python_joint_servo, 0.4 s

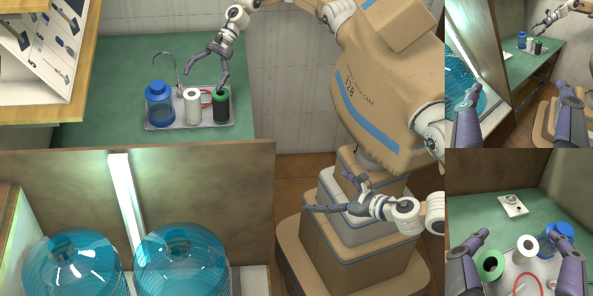R joints 1 77 8 118 -43 1 159, 463 -358 197, 72 49 -50, 63 -76 16, 105, tips 0 -61 146, 0 60 147. L joints 3 69 30 133 -63 28 171, 336 249 275, 37 -83 -41, -91 -41 1, 126, tips 0 75 146, 0 -74 147. Torso joints 461. Base. Camera 878 1013 1463, -22 -63 -75, -93 36 -3
right.servo_j([0.020, 1.342, 0.139, 2.057, -0.747, 0.023, 2.778])
right.gripper.move(0.105)
right.move_thumb(0.000, -0.061, 0.146)
right.move_index(0.000, 0.060, 0.147)
left.servo_j([0.051, 1.201, 0.521, 2.316, -1.093, 0.495, 2.982])
left.gripper.move(0.126)
left.move_thumb(0.000, 0.075, 0.146)
left.move_index(0.000, -0.074, 0.147)
torso.move(0.461)
base.move(0.000, 0.000, 0.000)

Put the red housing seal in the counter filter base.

right.servo_j([-0.409, 1.058, 0.760, 2.087, -0.983, 0.012, 2.701])
right.move_index(0.000, 0.060, 0.146)
left.servo_j([0.050, 1.200, 0.522, 2.318, -1.094, 0.493, 2.982])
